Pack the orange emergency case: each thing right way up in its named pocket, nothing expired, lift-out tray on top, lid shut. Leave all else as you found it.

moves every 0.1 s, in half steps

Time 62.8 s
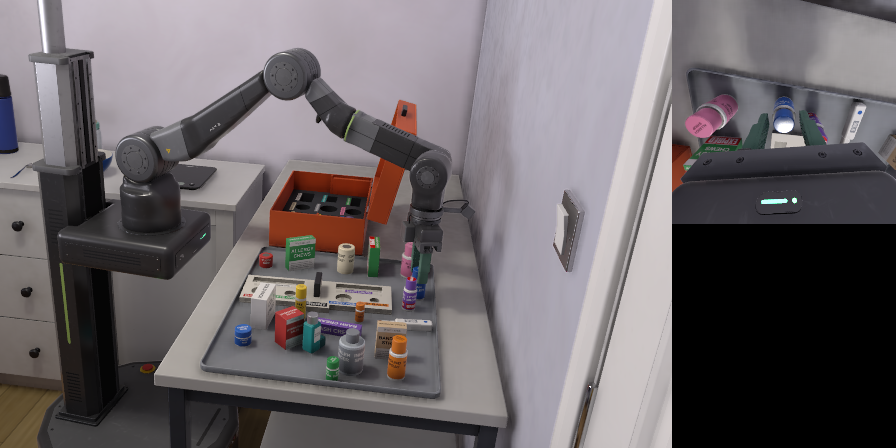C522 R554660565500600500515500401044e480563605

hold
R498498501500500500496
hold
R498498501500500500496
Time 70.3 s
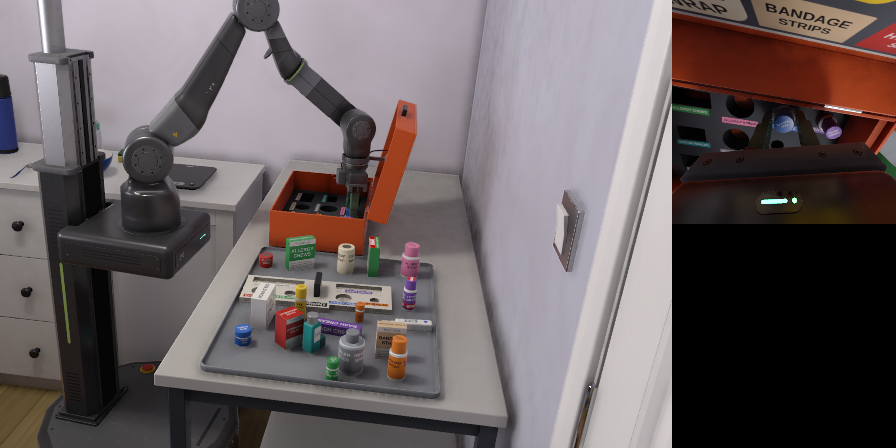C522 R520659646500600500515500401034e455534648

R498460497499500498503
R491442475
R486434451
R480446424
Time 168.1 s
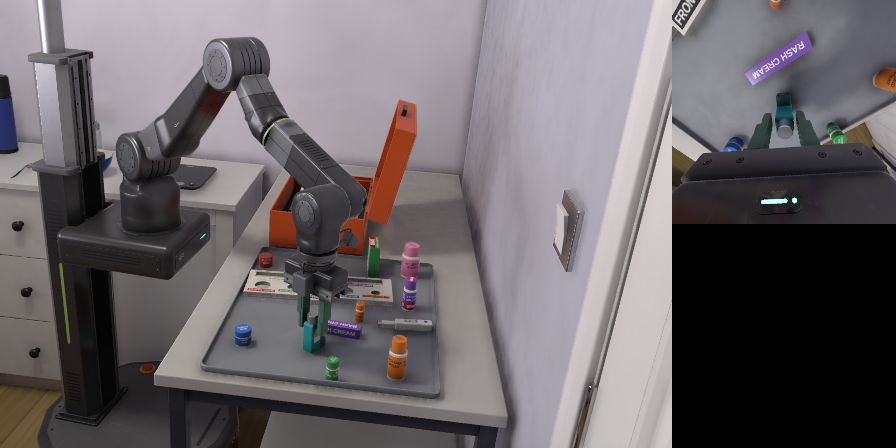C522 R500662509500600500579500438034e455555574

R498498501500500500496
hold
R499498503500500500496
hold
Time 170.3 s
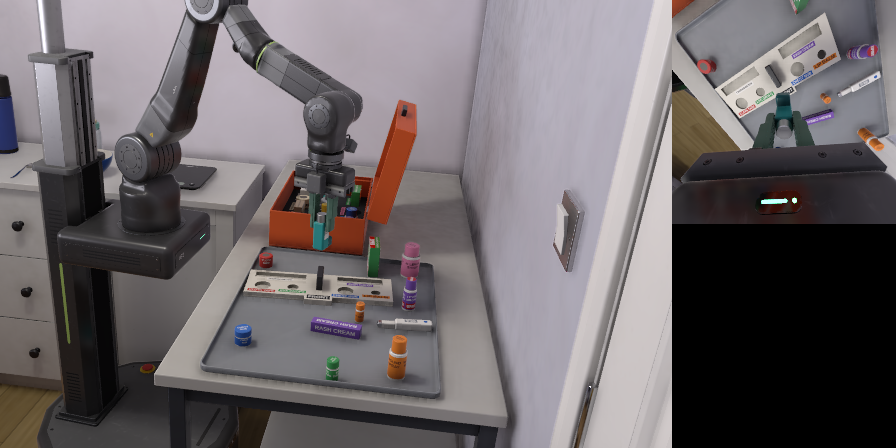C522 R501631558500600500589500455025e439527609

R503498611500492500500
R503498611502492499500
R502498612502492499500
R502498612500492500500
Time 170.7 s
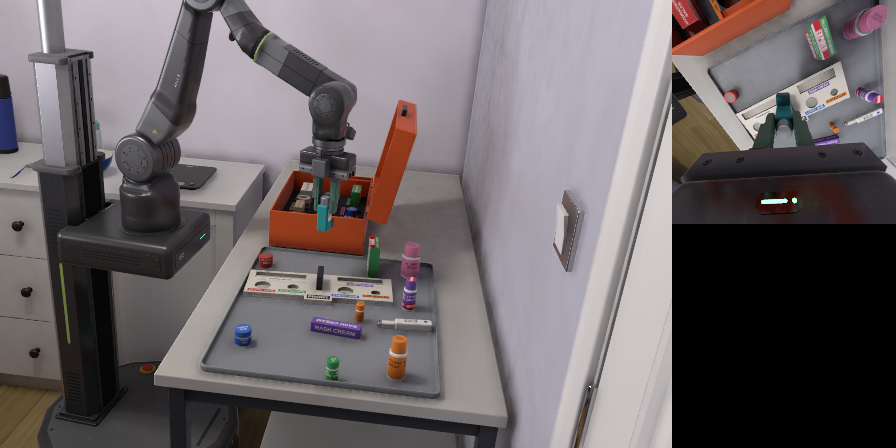C522 R502631582501600500592499460025e434522620

R502498612500492500500
R502498612502492499500
R503498611502492499500
R503500611501492502500
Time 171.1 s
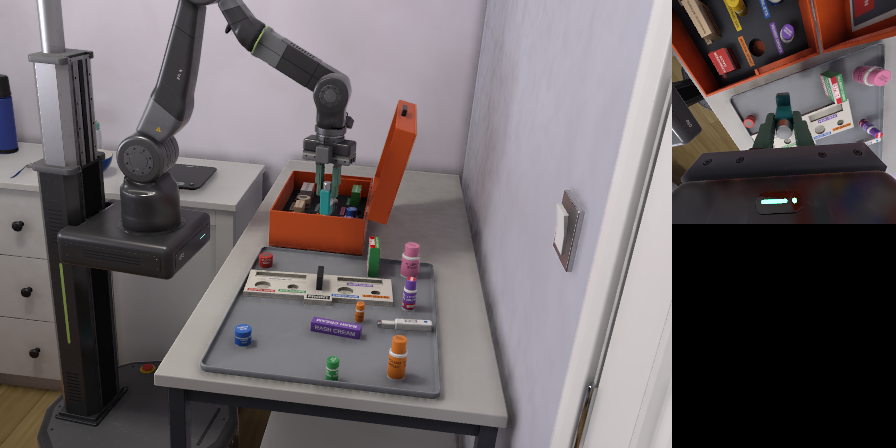C522 R503631606501600499594499466025e430520630

R502500612501490502500
R501498610502490499500
R502498609502492499500
R502498609502492499500
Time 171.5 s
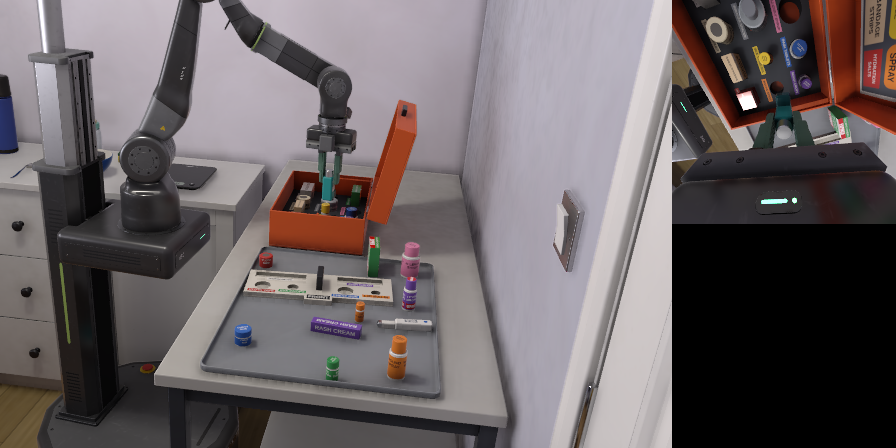C522 R504631630500600499596499472025e428519637

R503500611500492500500
R503500611500492500500
R503500611503492501500
R504502608503494501500
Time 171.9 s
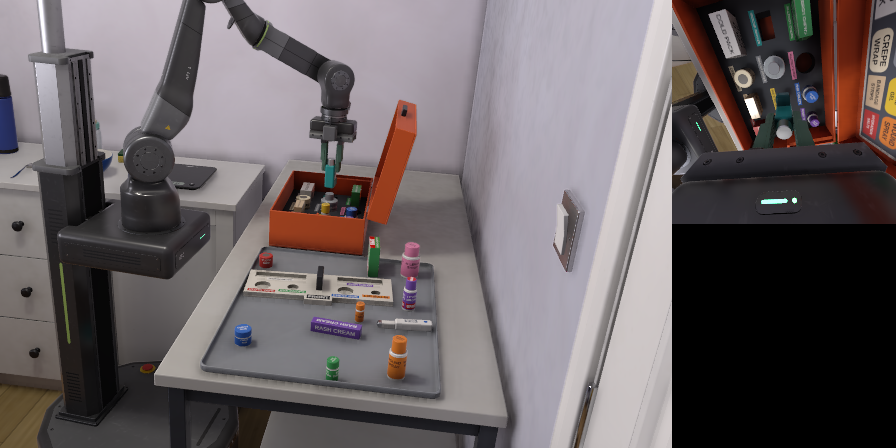C522 R505631654500600499598500478025e428520645

R504510608502494499500
R503518606502492499500
R501530598500490500500
R502542584500490500500
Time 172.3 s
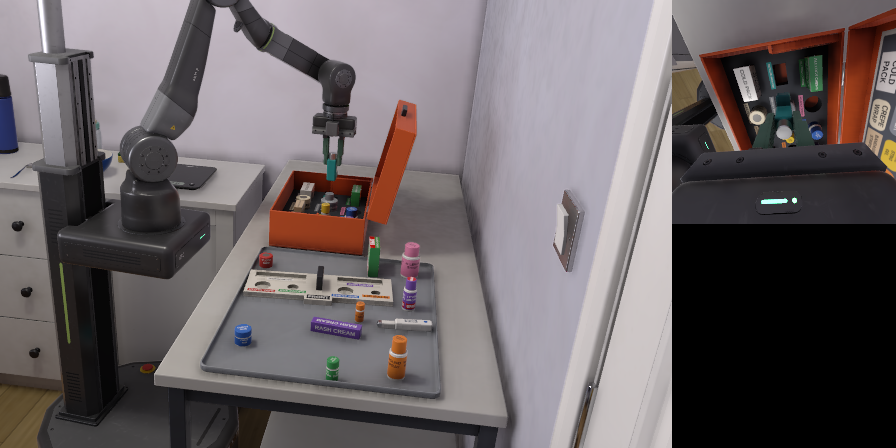C522 R505635677500600499599500484025e433523655

R501552555502490499500
R500552525502492499500
R500544504
R499532498
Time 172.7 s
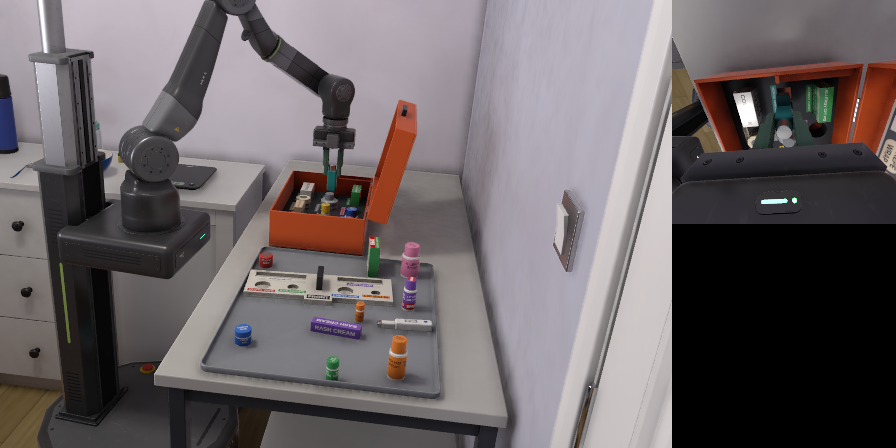C522 R506646685500600499599500489025e439528662

R498516497
hold
hold
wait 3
R497498495
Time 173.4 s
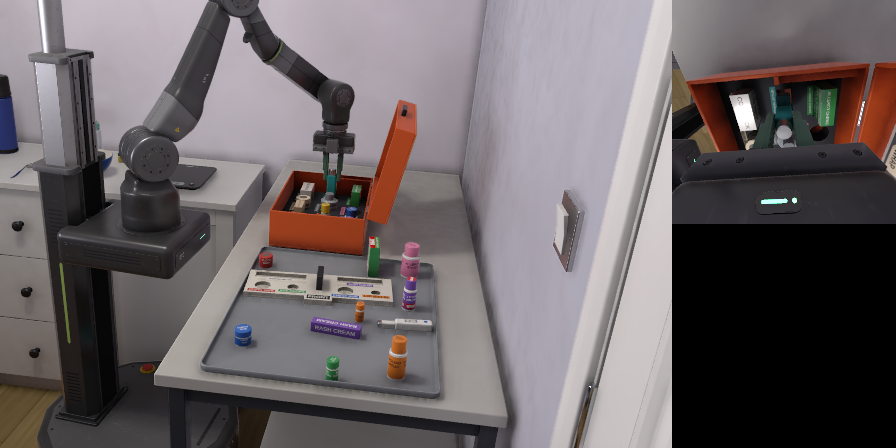C522 R506648685500600500599499489025e440528663

hold
hold
hold
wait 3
R501506497
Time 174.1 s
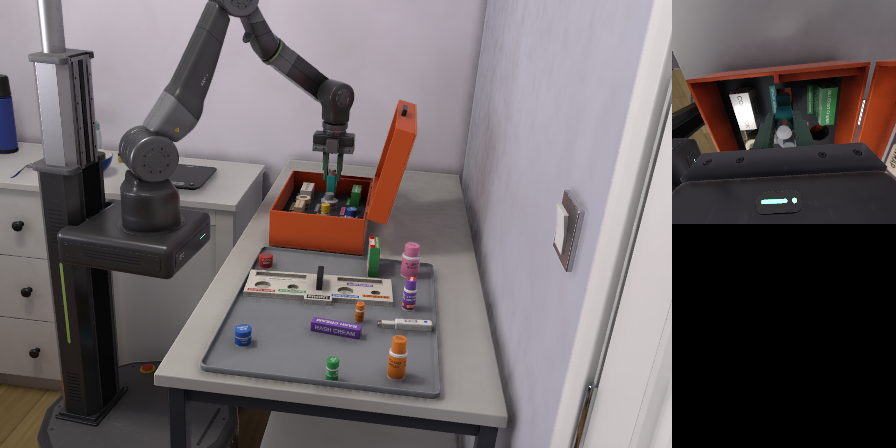C522 R506648684501600500599499489025e439528662

R503514498
R502518499500502500500
R500516500
R497516499
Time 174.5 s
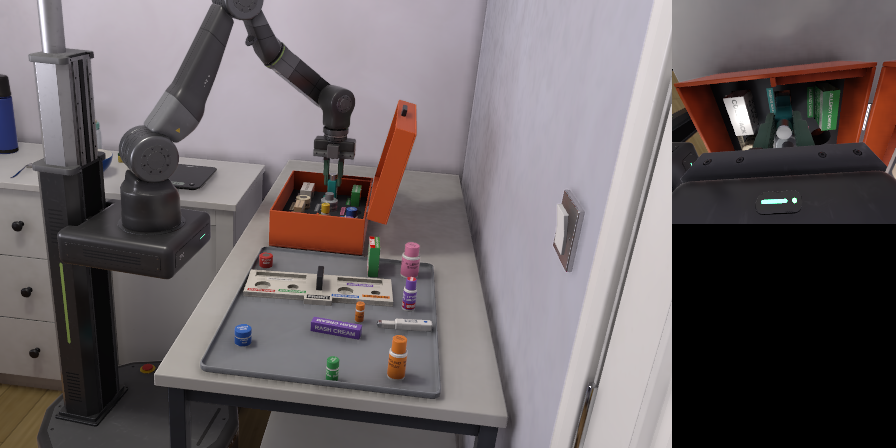C522 R507652684500600499599500488025e442530664

R499518498
R499522498
R499528498
R496528498
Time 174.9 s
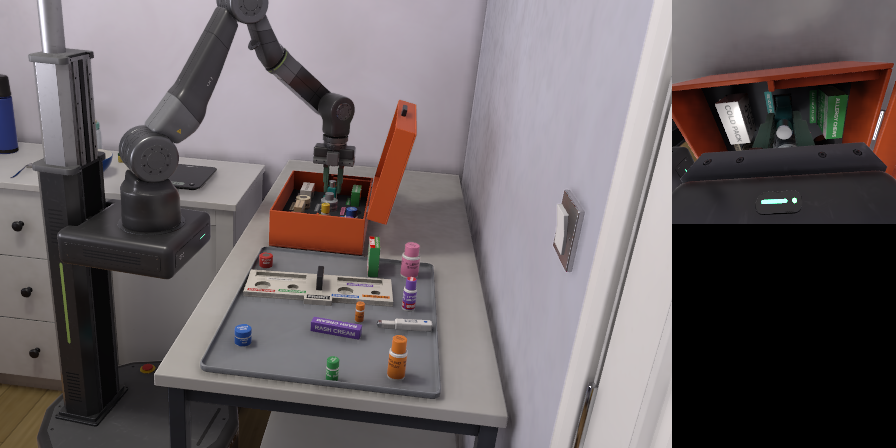C522 R507658684500600499599500488025e445532665

R496524498
R497512499
R499504498
hold
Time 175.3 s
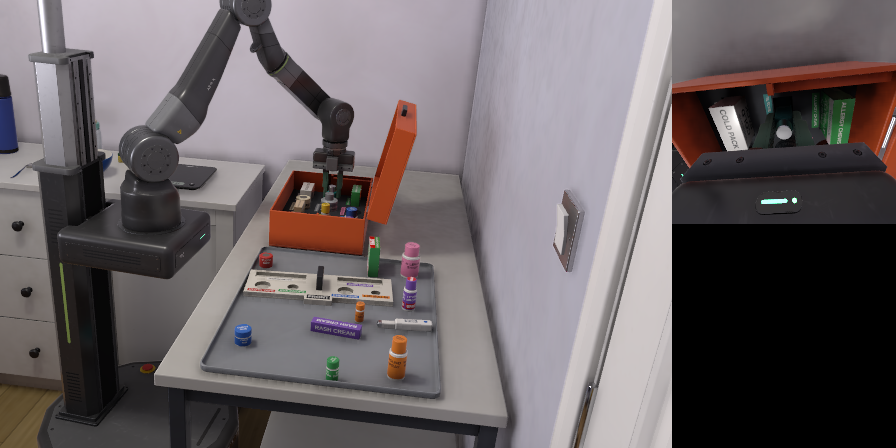C522 R506661684500600500599500488025e446533666

hold
R497498499500500500510
R497498499500500500506
hold
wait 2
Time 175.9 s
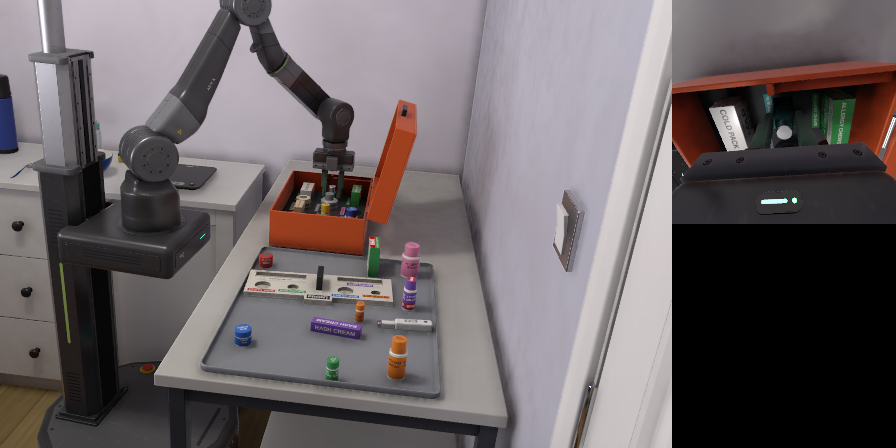C522 R506661684500600500599500488031e446533666

hold
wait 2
R499478498
R500456496502500499518
R498432485506504499500
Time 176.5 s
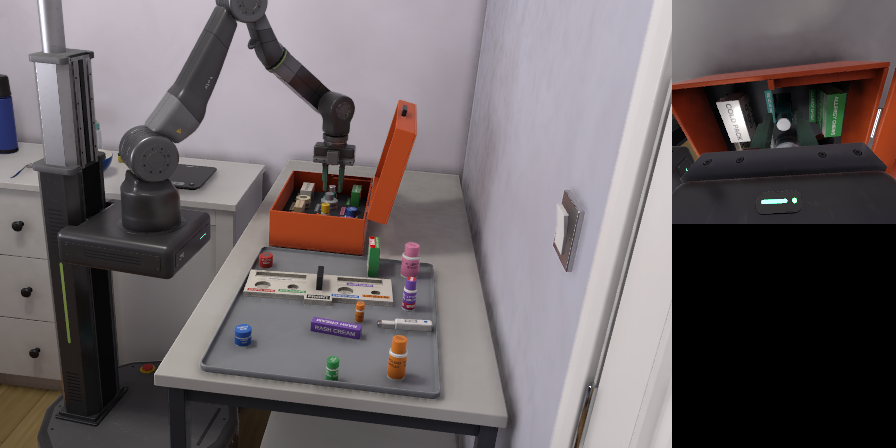C522 R507655684501600501599499488031e444531665

R498424469511510499500
R501436437512512498500
R500458408511512499500
R501476393511510499500
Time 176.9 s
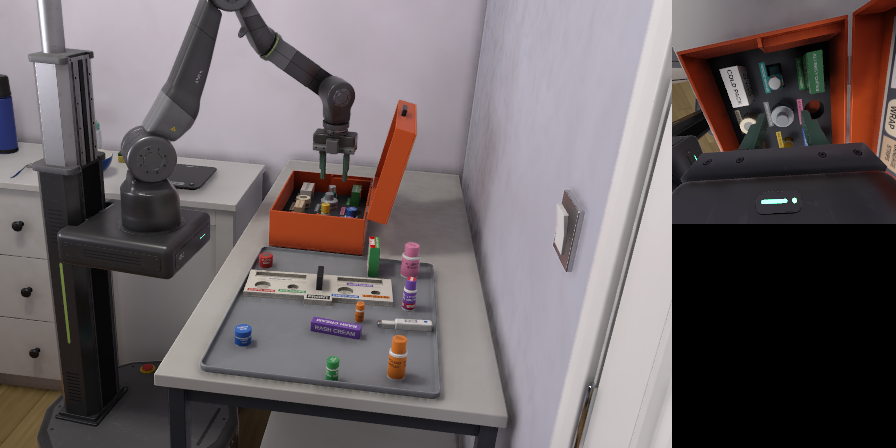C522 R507643669502600509598500479049e436524653

R502486391509508500500
R502494391508508498500
R502496391508508498500
R502498391508508498500
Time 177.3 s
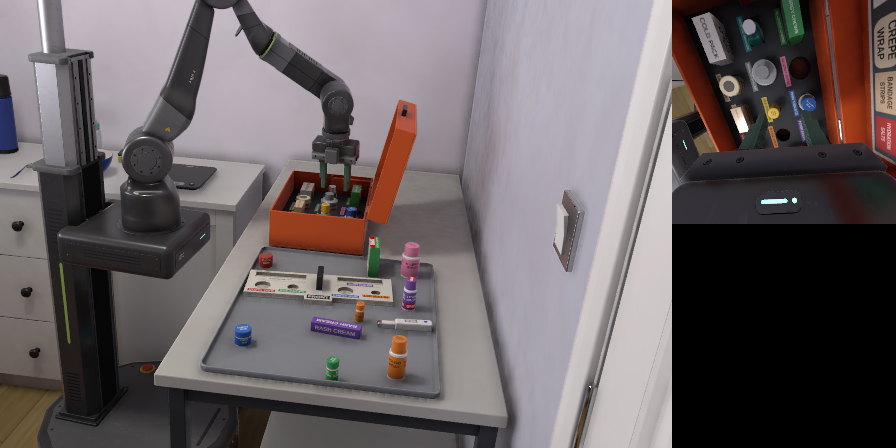C522 R508641645504599516596500474049e435522642

R504498390508508498500
R509500391508510498500
R517500392507510496500
R531498397507510496500
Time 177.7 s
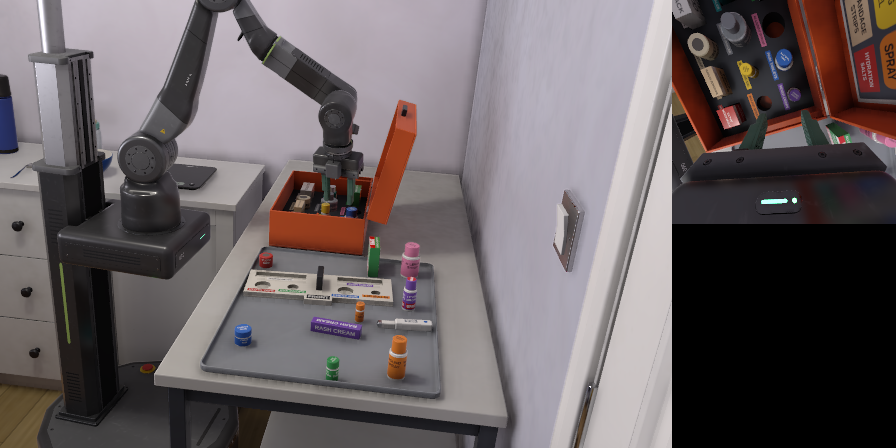C522 R511642622508597522594500467049e438523631

R544498404508508498500
R563500413
R577500424500502500500
R589498438
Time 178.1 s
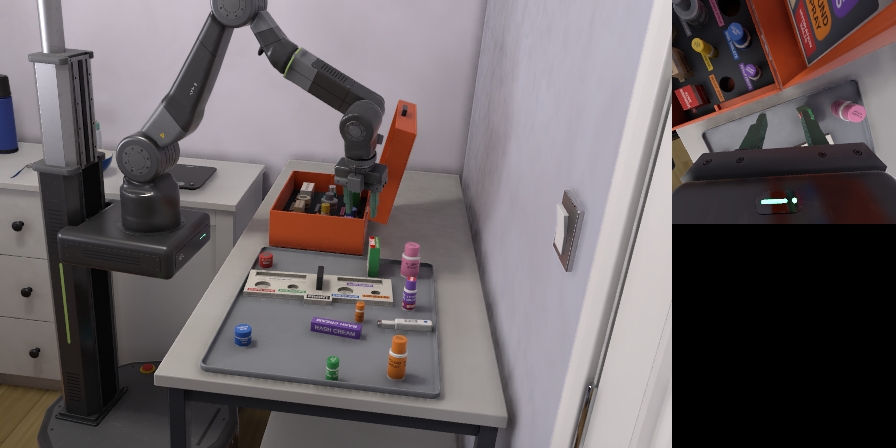C522 R526641604509597525593501464049e449530621

R594498447
R598502454499500498500
R594504456
R582510462
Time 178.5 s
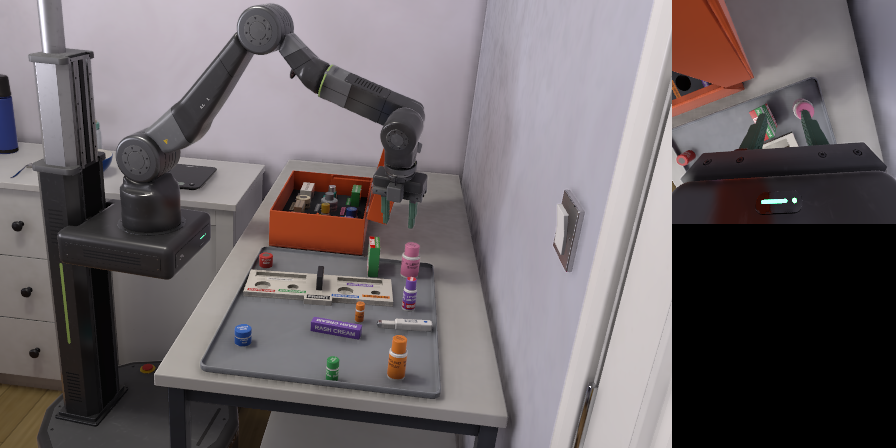C522 R547642593509597524593500464049e464542615

R564514471
R535522485
R510524494
R500516500
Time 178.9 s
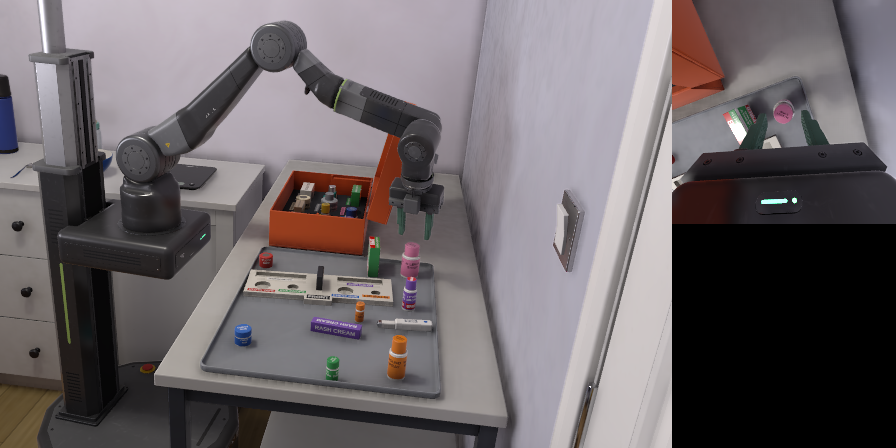C522 R553647590509597524593500464049e472550612

hold
hold
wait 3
R498498504
hold
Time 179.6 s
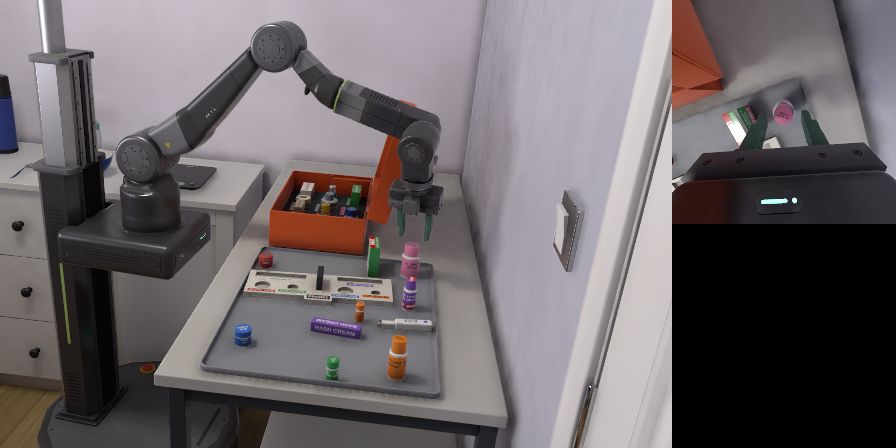C522 R553647591509597524593500464049e472550613

hold
hold
R497512502
R496526505
R496534505
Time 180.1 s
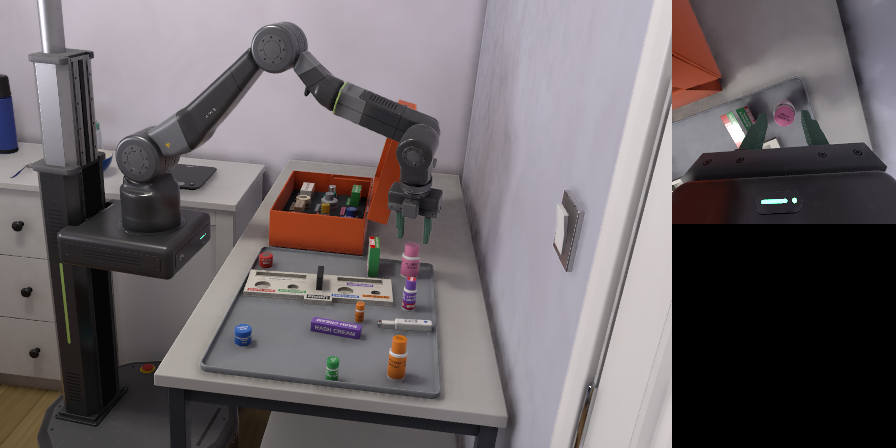C522 R553650591509597524593500464049e472551613

R498534504
R498532501
R498526501
R498512501
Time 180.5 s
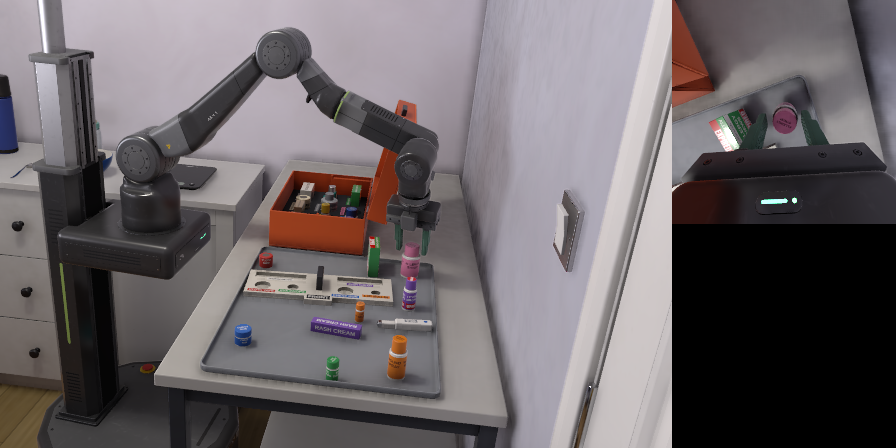C522 R553657591509597524593500464049e475554612

hold
hold
R498498501500500500496
hold
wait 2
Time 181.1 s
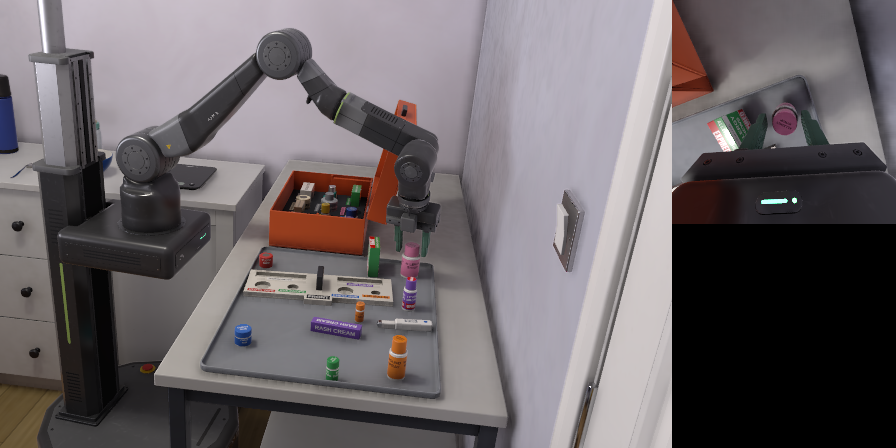C522 R553658591509597524593500464046e475554612

R498498501500500500496
hold
R497498499500500500496
hold
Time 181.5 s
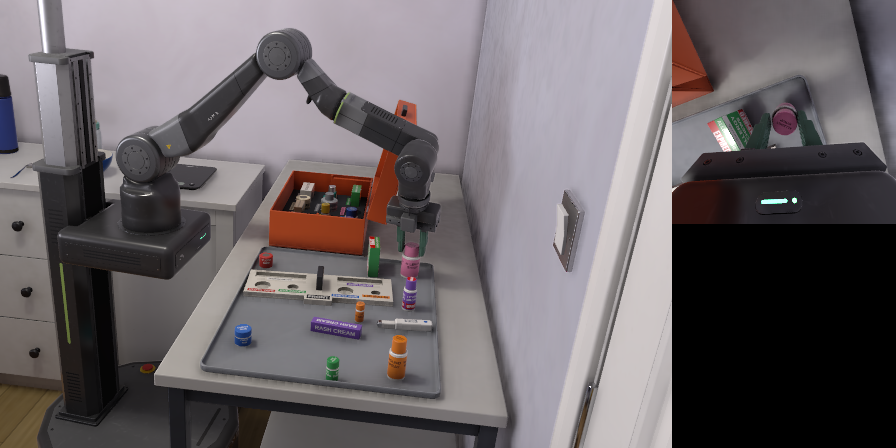C522 R553658591509597524593500464038e475554612

R498498501500500500496
hold
R498500501499500498496
hold
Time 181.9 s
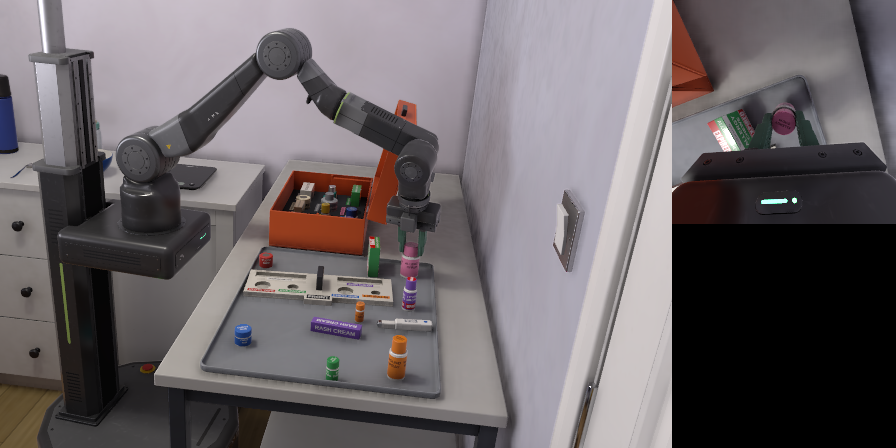C522 R553658591510597524593500464032e475554612

R498500501500500500496
hold
hold
hold
R498480501
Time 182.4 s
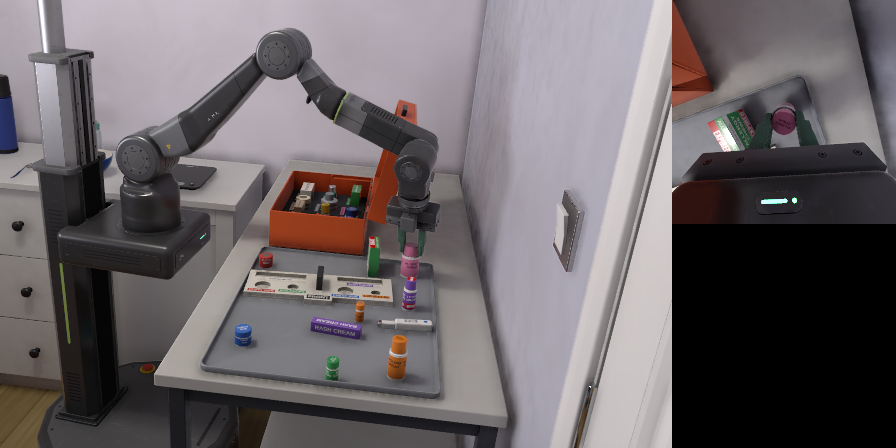C522 R553658591509597524593500464032e475554612

R498458501500502500500
R494428501500508500500
R485408506500514500500
R468402513500520500500
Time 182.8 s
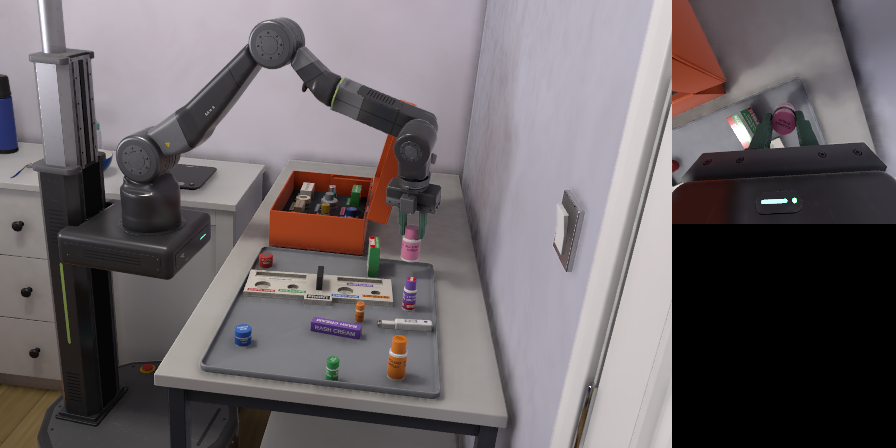C522 R552644592511597524591500459032e469547614

R450410521500522500500
R433430531500522500500
R418450538500522500500
R409470542500520500500
